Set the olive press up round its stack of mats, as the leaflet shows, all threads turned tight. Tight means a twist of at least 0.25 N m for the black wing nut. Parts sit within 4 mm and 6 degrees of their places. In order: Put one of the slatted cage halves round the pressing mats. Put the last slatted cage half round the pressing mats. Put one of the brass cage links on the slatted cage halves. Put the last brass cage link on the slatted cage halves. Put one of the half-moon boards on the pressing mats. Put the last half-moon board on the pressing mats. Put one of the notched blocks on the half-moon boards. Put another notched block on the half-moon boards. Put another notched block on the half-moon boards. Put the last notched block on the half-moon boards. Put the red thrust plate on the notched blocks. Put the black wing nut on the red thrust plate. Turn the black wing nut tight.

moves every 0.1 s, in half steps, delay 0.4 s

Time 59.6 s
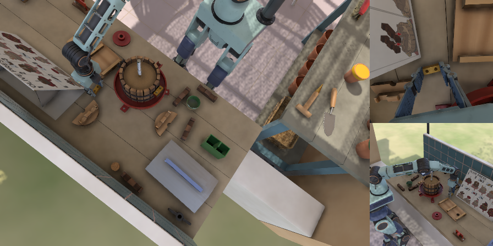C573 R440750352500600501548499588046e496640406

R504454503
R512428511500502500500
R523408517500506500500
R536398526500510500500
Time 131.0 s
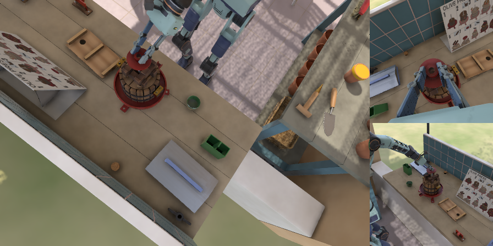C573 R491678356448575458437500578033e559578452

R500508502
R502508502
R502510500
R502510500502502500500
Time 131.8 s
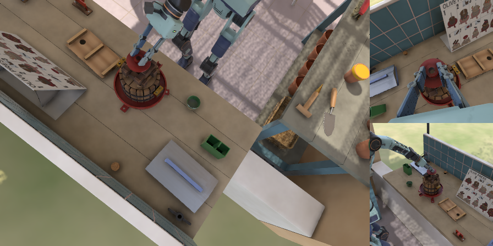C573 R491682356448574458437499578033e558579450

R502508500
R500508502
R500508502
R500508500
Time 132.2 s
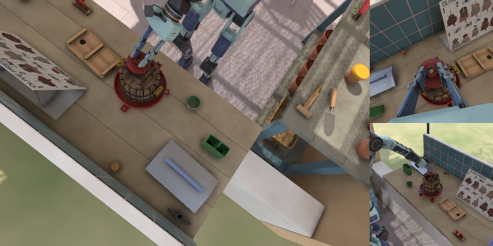C573 R491684356447575459438499578033e558580449

R500508500
R500508500
R500510502
R500510502
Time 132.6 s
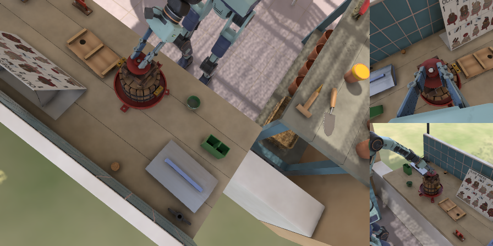C573 R491686356447575459438499578033e557580447

R500508502
R500506500
hold
R500498500
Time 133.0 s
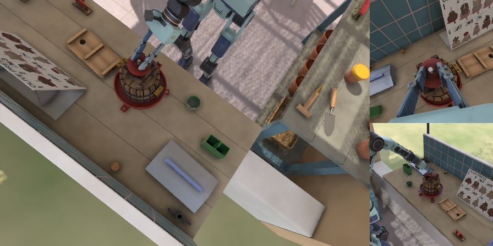C573 R491689356447575459438499578033e557581446

hold
hold
hold
hold
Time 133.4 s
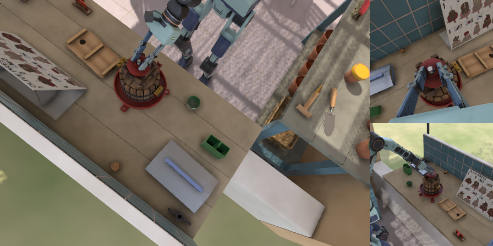C573 R491689356447574459438499578033e557581446

hold
R500500500500500500513
hold
hold
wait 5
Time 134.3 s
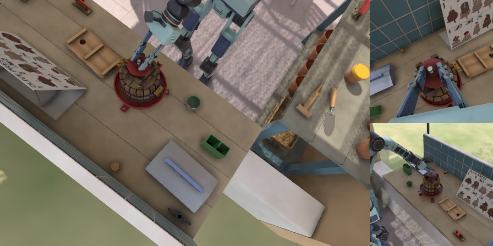C573 R491689356447575459438499578033e557581446

R504496503
R514482511
R524462521
R533442527
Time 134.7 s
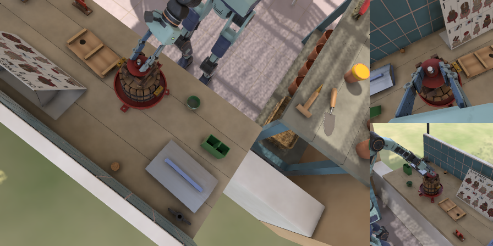C573 R491689356447575459438499578047e557581446

R532436525
R520446514
R507462506
R500482500
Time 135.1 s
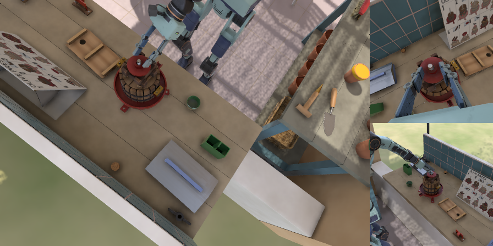C573 R495682360447574459438499578047e563577452

hold
R500500500
hold
hold
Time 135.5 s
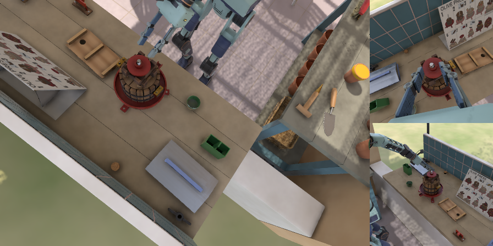C573 R498673362447575459438499578047e567574457

B501503500
B503506500
B505510500
B507514500
B508518500
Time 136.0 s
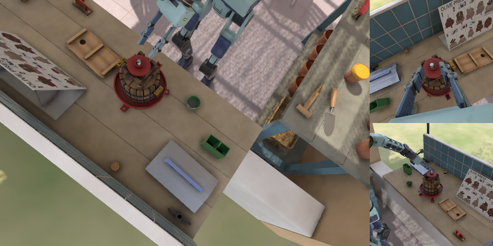C573 R498673362447575459438499578047e567574457

B510522501
B512525501
B513527500
B514530500
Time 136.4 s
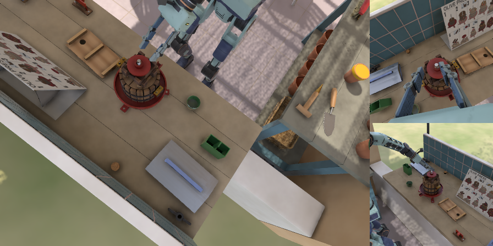C573 R501673356447575459438499578047e570574451

B515532500
B516534501
B517536501
B517537500
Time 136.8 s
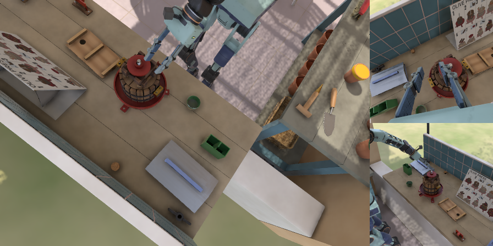C573 R506673344447575459438499578047e574574439

B518538500
B518538501
B518538501
B518538500
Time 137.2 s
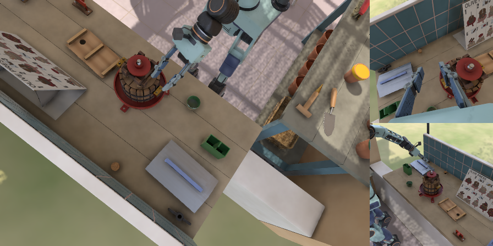C573 R511673329447575459437499578047e579574427

B517537500
B517536501
B516534501
B515533500
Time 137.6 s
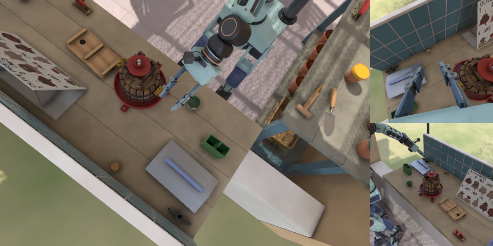C573 R519673310447575459437499578047e588574406

B514531500
B513528500
B512524500
B510521500
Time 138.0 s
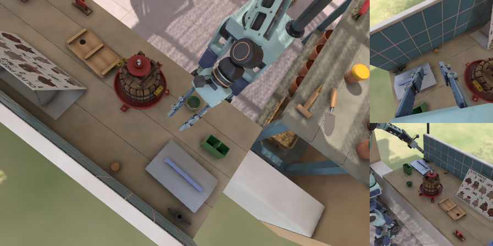C573 R526673295448575459437499578047e594574390

B509518501
B507515501
B505511500
B503506500
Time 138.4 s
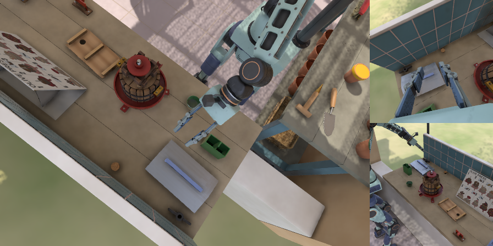C573 R530673283448575459437499578047e599574379

B501502500
hold
hold
hold
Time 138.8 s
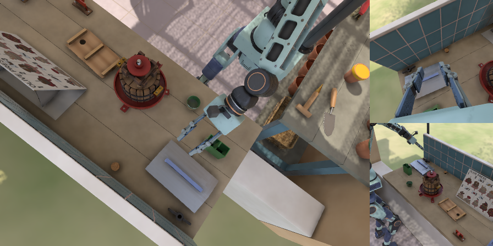C573 R533673278448575459437499578047e601574374

hold
R502516482500500500540
R504532462500500500540
R506554440503494496540
R509566426506486491540
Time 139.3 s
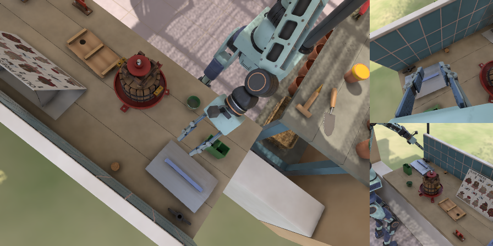C573 R533673278448575459437499578047e601574374

R510578418511478486540
R512584413515470485540
R512586413513470484540
R513586415511476488527
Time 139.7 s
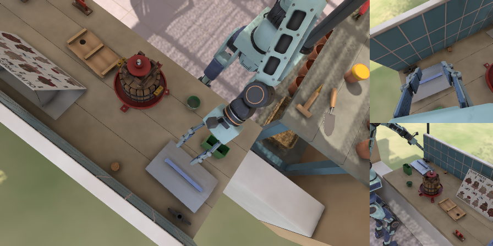C573 R534681269450576459435499576072e592580364

R513588415506486493500
R513588415500494498500
R511588415
R511586416
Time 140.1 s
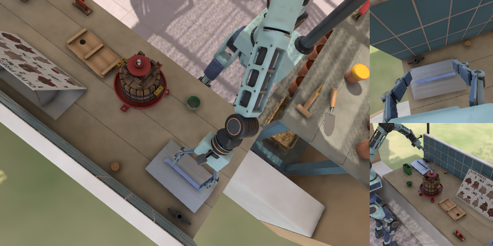C573 R536699250468585459421500562128e573598350

R507586426
R502580441
R496562460
R492542478
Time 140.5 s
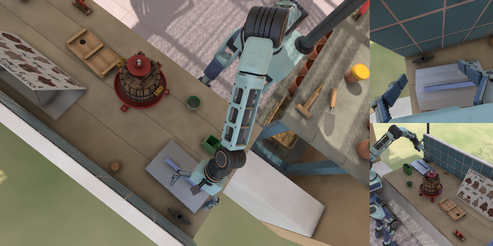C573 R538719232471587460419500558134e571618333

R494520491
hold
hold
hold
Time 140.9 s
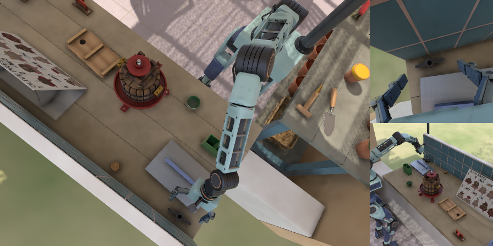C573 R538735220471587460419500558134e572634325

hold
R496518489500498500500
R494538480
R489554473500496500500
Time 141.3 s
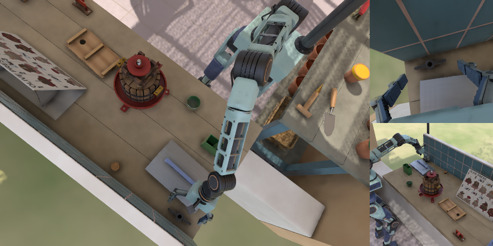C573 R538736220471586459419500558134e572634325

R488554471500496500500
R487548475
R487538481
R494520489
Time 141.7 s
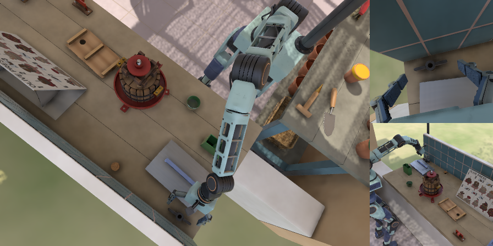C573 R537741217472587459418500557134e572643322

hold
hold
hold
R498500502500498500468
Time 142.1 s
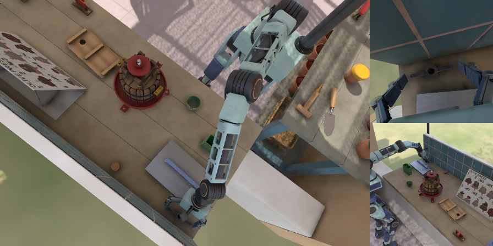C573 R534751212472587459417500556134e574656319

hold
R500500500
hold
hold
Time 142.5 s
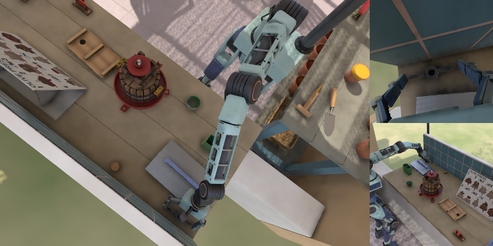C573 R534751212472587459417500556134e574656319

hold
R500496500
R499478504
R495454513
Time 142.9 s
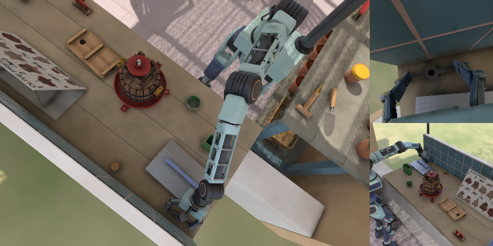C573 R534751212473587458417500555116e574656319

R488434540
R482430570500500500500
R475430595
R472434609
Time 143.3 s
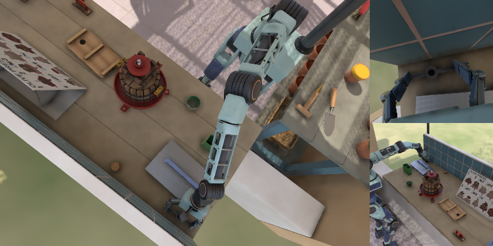C573 R534748213472587458417500555115e572651321

R471440614502496498500e475396583
R471442613502492498500e476410589
R469444612502488500500e472426600
R466444616502486500500
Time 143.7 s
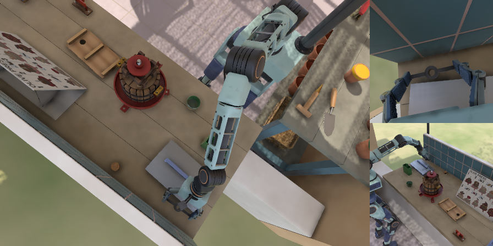C573 R530734229472586458417500555115e565626335

R465442613500484498500
R463442613500484498500
R461442612500486500500
R464444609500488500500
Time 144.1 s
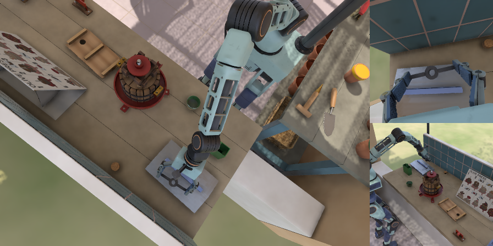C573 R524722254475586456413499549115e559609355

R460444608
R457442612500496498500
R457442612
R457444610
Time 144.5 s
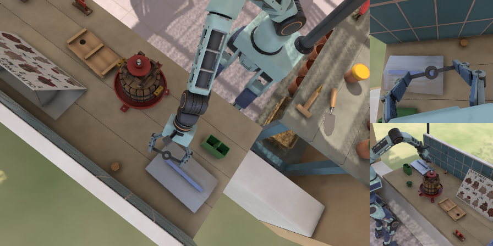C573 R516710278479586454408499540115e555602383

R457444612
R457442612
R457444612
R457444612
